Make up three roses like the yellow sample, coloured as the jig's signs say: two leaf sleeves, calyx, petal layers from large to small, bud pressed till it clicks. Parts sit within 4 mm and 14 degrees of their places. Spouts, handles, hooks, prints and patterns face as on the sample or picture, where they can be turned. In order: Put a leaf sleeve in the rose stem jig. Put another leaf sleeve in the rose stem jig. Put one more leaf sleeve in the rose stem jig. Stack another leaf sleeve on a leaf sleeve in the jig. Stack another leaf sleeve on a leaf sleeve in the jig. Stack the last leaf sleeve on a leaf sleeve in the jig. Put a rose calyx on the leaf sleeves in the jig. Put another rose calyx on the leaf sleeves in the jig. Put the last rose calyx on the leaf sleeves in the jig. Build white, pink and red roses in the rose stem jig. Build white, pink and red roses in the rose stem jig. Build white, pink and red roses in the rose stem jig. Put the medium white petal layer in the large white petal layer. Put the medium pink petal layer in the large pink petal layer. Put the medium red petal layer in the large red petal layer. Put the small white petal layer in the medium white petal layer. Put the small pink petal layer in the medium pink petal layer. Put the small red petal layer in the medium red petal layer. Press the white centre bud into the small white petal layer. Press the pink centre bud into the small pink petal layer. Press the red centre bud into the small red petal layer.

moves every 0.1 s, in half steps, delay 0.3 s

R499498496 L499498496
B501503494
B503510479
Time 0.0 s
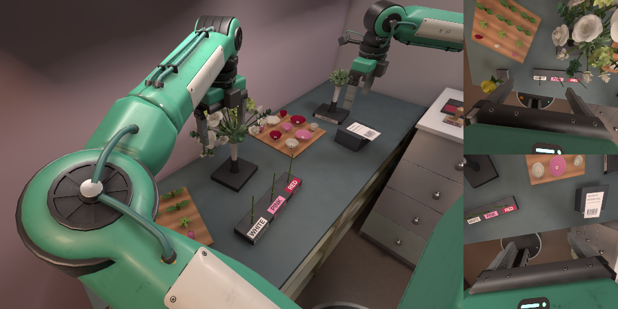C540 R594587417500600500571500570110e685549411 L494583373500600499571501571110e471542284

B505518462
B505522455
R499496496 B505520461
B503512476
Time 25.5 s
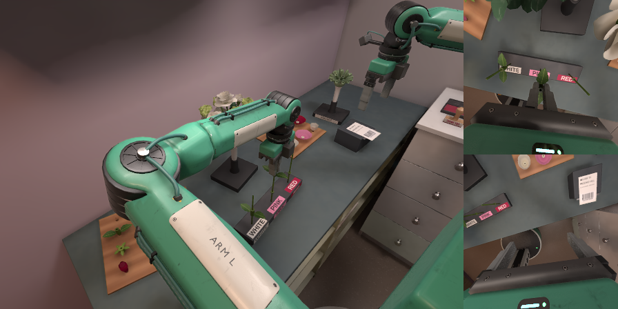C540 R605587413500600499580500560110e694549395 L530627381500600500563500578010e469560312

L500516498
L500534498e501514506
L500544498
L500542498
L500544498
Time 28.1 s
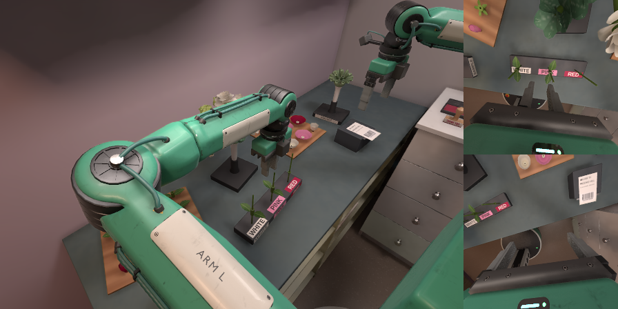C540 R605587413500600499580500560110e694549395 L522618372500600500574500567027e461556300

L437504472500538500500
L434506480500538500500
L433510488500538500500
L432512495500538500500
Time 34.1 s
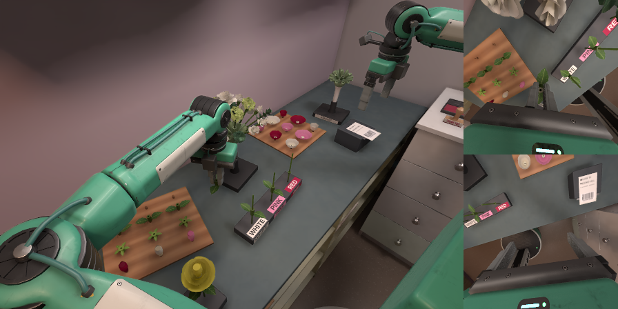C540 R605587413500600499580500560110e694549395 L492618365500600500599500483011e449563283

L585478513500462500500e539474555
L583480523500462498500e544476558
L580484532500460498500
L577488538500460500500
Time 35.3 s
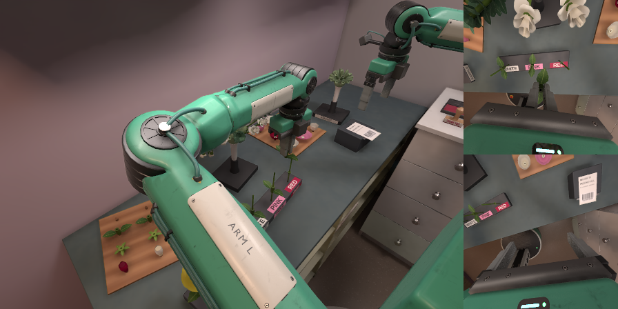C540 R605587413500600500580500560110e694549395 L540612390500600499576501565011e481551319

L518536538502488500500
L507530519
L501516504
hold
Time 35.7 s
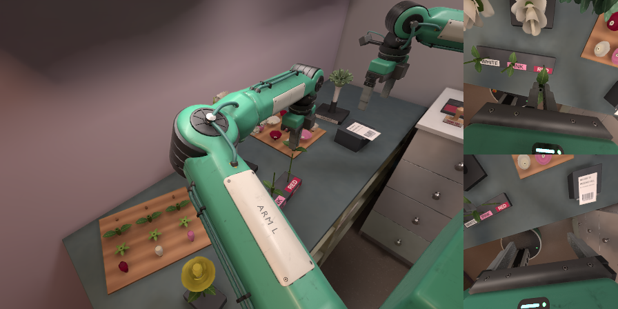C540 R605587413500600499580500560110e694549395 L547619402500600499564501577011e491557328

L499500496
hold
hold
hold
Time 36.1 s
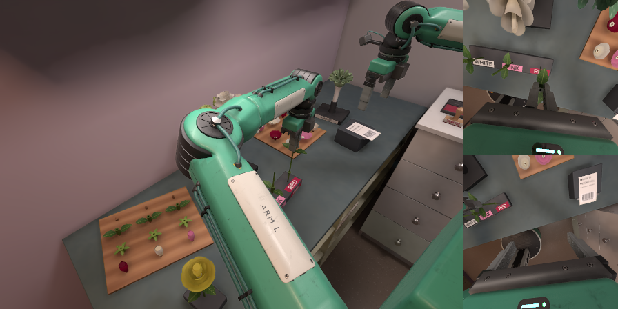C540 R605587413500600500580500560110e694549395 L547622403500600500563500577011e492558329

L497498496
hold
hold
hold
L500498498
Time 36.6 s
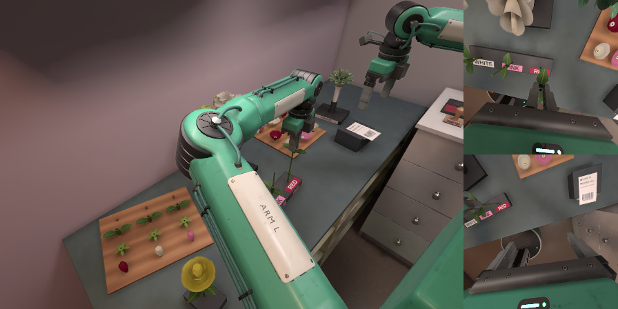C540 R605587413500600499580500560110e694549395 L547622403500600500564500577011e491558329

L498502500502498500500
L498506500
L498508498500498500500
L500508498
L500506498
L500506498e505502503
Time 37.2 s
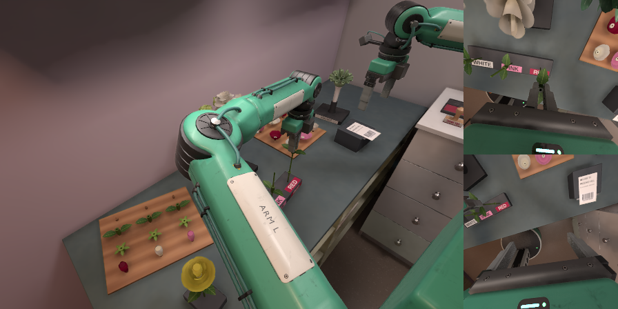C540 R605587413500600499580500560110e694549395 L547623403500600500563500578011e491559329

L500506498e505502503
L500506498e505502503
L499508496
L499506496
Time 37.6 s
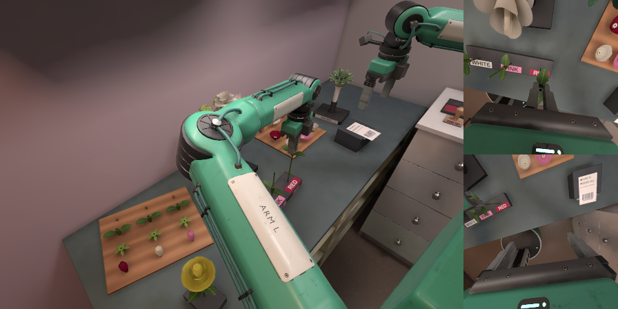C540 R605587413500600499580500560110e694549395 L547625403500600500562500578010e492559329

hold
L500498498
hold
hold
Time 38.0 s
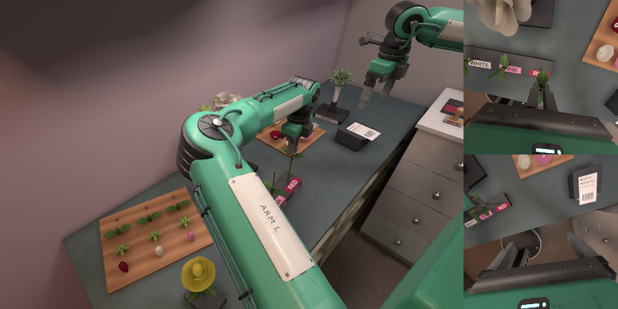C540 R605587413500600499580500560110e694549395 L547627403500600500562500578010e491560329

L500516498
L500534498
L499544496
L500544498
L500542498
L500542498
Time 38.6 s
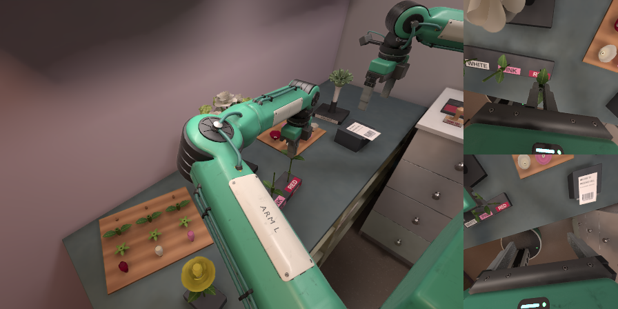C540 R605587413500600499580500560110e694549395 L547631403500600500562500578011e491563330

L499540496
L499536496e505514505
L500520498e507506505
L500506498500500502517e505506503
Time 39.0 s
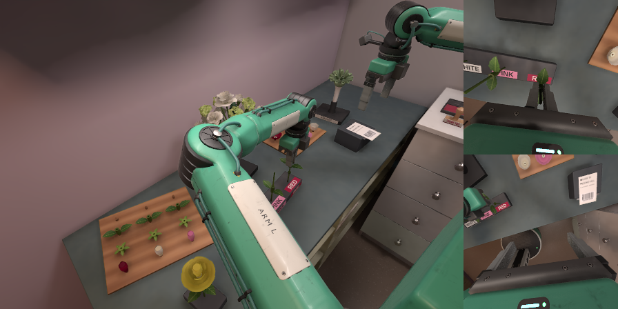C540 R605587413500600499580500560110e694549395 L547641403500600500563500578010e491569331

hold
hold
hold
L500494498
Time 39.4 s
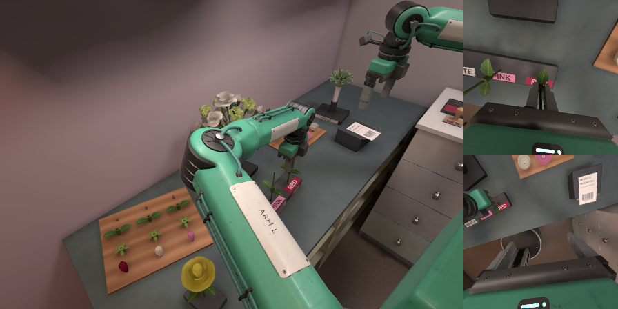C540 R605587413500600500580500560110e694548395 L547645403499600500563500578027e491569332

L500472498
L499448496
L499428496
L499418494e502458489
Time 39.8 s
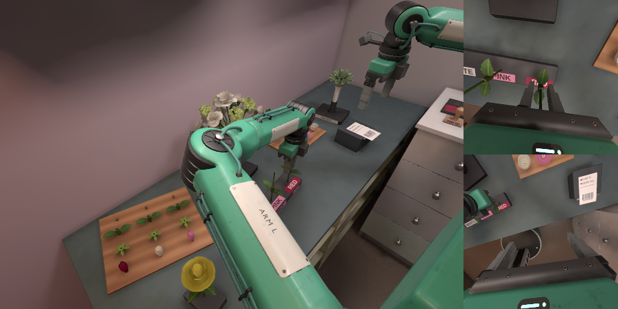C540 R605587413500600499580500560110e694548395 L547643403499600500563501578027e491568331

L493414483e493454483
L486422464500502500500e478458473
L470444440500512500500e453466459
L455468422500524500500e433478446
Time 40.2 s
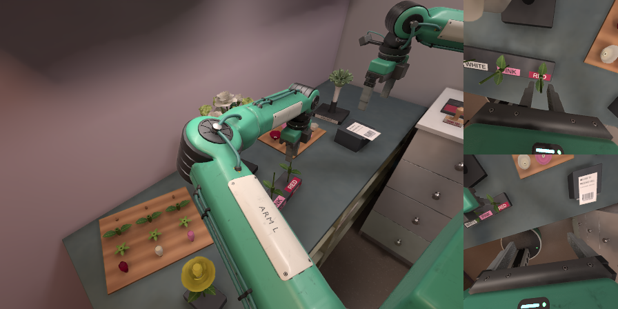C540 R605587413500600499580500560110e694549395 L546627402499600500563500578027e490560329

L442482418500532498500e426490441
L437490421500536500500e425498437
L432494426500538500500e429504434
L426498431500538500500e433510434
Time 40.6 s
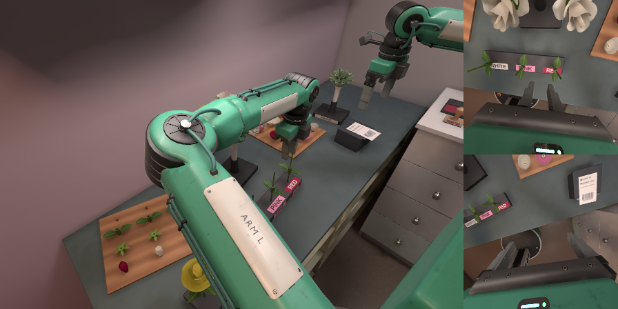C540 R605587413500600499580500560110e694549395 L538619388500600501574500568027e477554317

L421500436498536500500e436514431
L416502440498536500500e440518430
L413506447500538500500e444520428
L412508453500538500500
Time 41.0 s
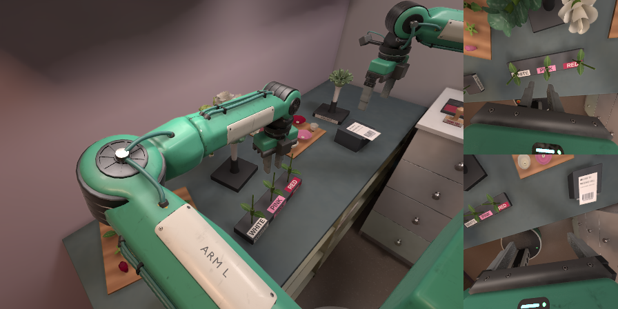C540 R605587413500600499580500560110e694549395 L523618373500600501589500545027e463555302

L409508460500536502500
L408510466500536502500
L406510470500538500500
L405512473500538500500e472520440
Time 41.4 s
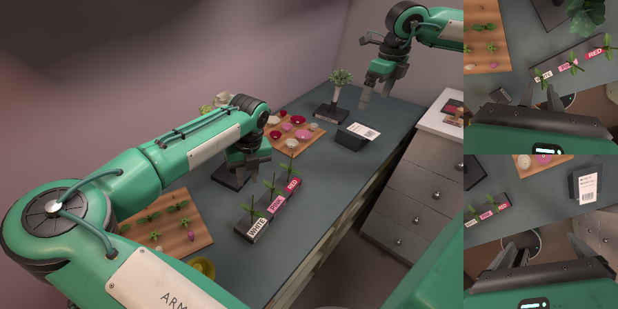C540 R605587413500600499580500560110e694549395 L504620363500600501598500519027e451559286

L403514477500536502500
L404514481500536502500
L402518485500538502500
L403518487500538500500
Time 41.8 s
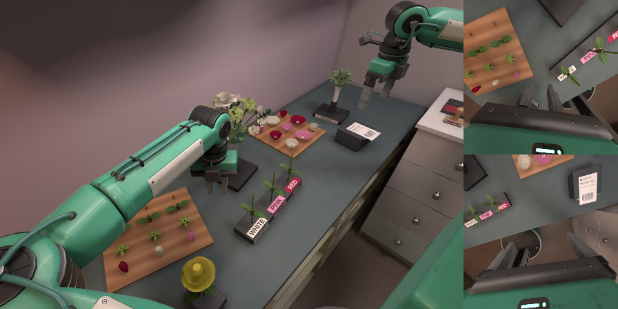C540 R605587413500600499580500560110e694549395 L483623357500600501600500491027e445564272

L403520491500538500500e492516473
L404520493500536502500
L404522495500536502500
L404524497500538502500
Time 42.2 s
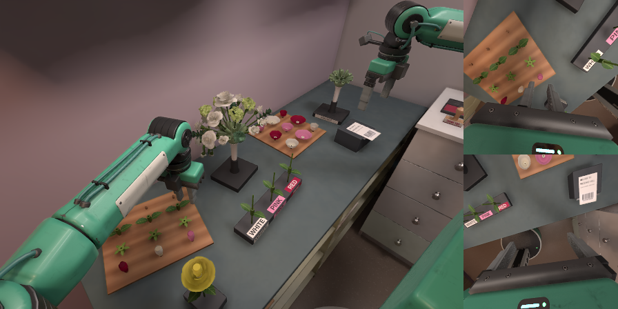C540 R604587413500600499580500560110e694549395 L462627354501600500593499464027e442569263

L405526499500538502500
L407528499502538502500e498516500
L407530499502538502500
L409534498500536502500
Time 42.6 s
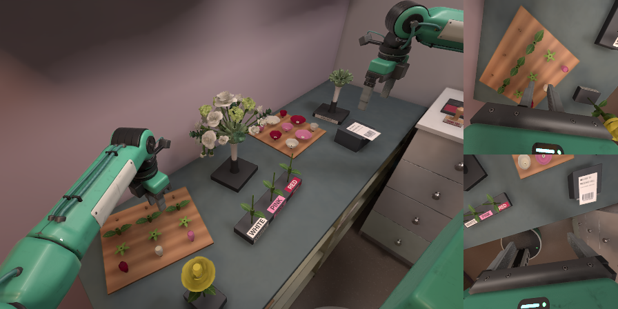C540 R605587413500600500580500560110e694549395 L442632354501600500580499440027e440574261

L411540500500536502500
L415544501502536502500
L427550499502528502500
L443554499500518502500e506524523
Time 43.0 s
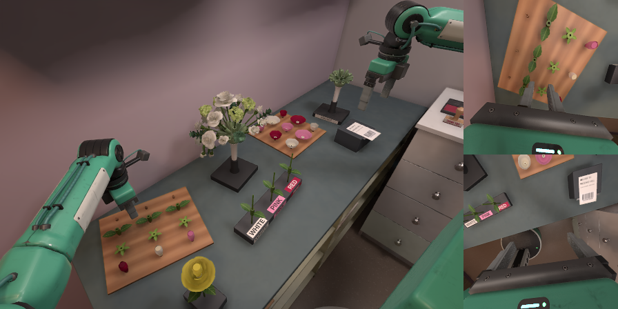C540 R605587413500600500580500560110e694549395 L422640353501600500561499420027e440578262

L465548499500510502500
L486532498
L498516498
hold
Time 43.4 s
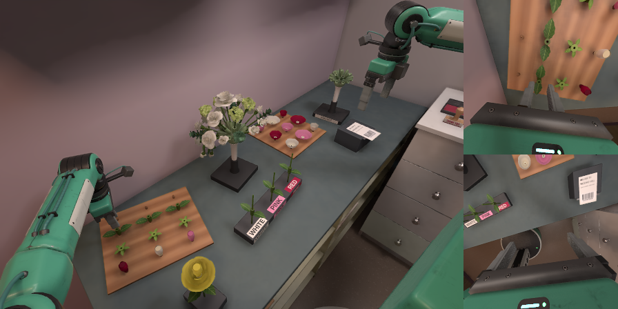C540 R604587413500600500580500560110e694549395 L409651353501600500548500412027e441584266

L502498500
hold
hold
hold
hold
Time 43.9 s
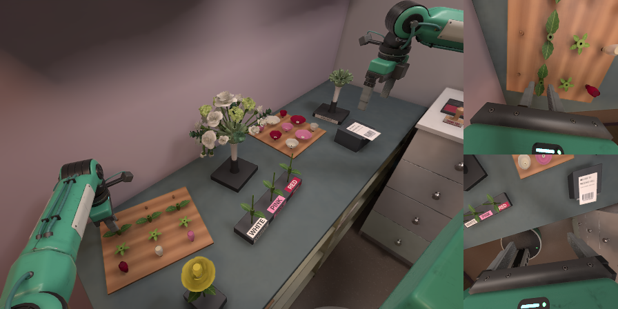C540 R604587413500600500580500560110e694549395 L408654353500600500548500412027e441585267

L502498500
hold
L502498500
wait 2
L502514498
L504530497
L504534497
L502526498
L500514500
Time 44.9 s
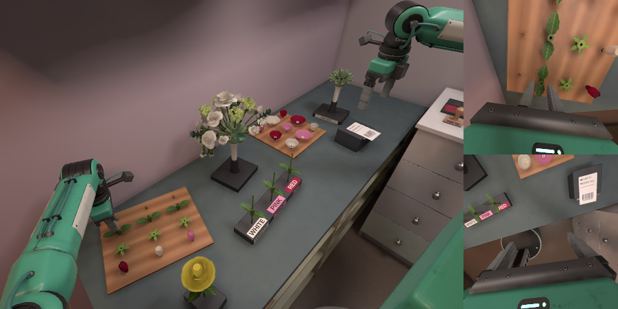C540 R605587413500600500580500560110e694549395 L409656353500600500547500412027e441586267

L500506500500500500500
hold
hold
L501498496500500500482
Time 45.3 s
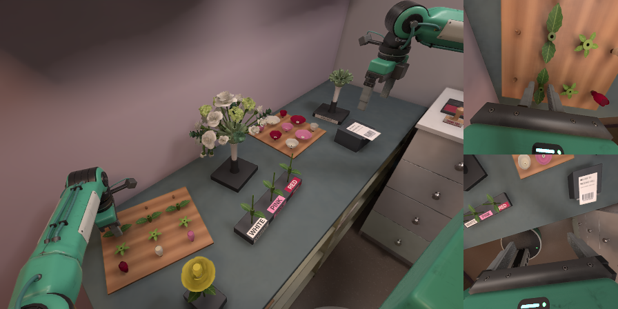C540 R604587413500600500580500560110e694549395 L409661353500600500547500412027e441588268

hold
hold
L500498500500500500497
hold
